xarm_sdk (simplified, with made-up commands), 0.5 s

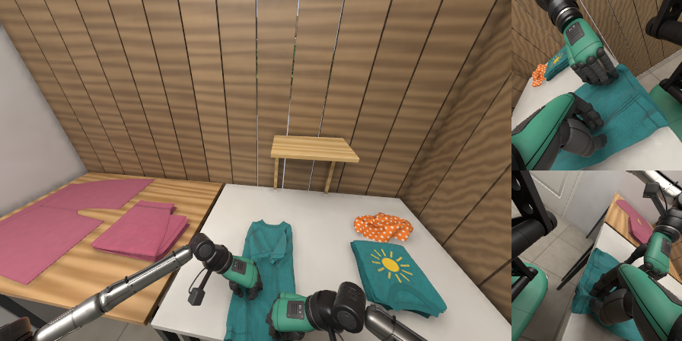R 287 -25 817, 0 3 -100, 10 99 3, 0, tips 16 42 121, 21 58 125, 4 57 124, -12 54 122, -28 56 109. L 362 86 818, 0 -1 -100, -8 100 -1, 14, tips 15 -31 125, 21 -59 126, 4 -61 125, -13 -58 122, -27 -59 110. Base. Camera 117 14 1392, 85 13 -50, 15 -99 -1
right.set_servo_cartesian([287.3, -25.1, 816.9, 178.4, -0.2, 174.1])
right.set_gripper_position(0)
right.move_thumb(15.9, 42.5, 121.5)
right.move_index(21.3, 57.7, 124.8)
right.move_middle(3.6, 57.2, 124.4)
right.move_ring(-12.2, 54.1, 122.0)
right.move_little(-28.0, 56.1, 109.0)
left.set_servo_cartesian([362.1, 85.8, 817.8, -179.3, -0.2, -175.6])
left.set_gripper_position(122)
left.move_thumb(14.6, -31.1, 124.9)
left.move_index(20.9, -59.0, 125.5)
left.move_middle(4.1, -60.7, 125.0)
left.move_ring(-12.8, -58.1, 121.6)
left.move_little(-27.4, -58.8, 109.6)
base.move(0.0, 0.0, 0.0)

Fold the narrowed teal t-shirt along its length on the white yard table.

right.set_servo_cartesian([288.1, -23.0, 814.6, 178.4, -0.3, 174.1])
right.set_gripper_position(4)
right.move_thumb(19.5, 72.1, 105.3)
right.move_index(19.3, 37.7, 115.8)
right.move_middle(4.7, 47.8, 120.5)
right.move_ring(-12.2, 51.4, 122.0)
right.move_little(-27.0, 53.5, 109.0)
left.set_servo_cartesian([362.4, 83.8, 814.5, -179.1, -0.3, -175.6])
left.set_gripper_position(0)
left.move_thumb(15.5, -34.9, 124.3)
left.move_index(21.0, -48.3, 125.0)
left.move_middle(4.1, -51.4, 125.0)
left.move_ring(-12.8, -47.6, 121.8)
left.move_little(-27.9, -48.9, 109.7)
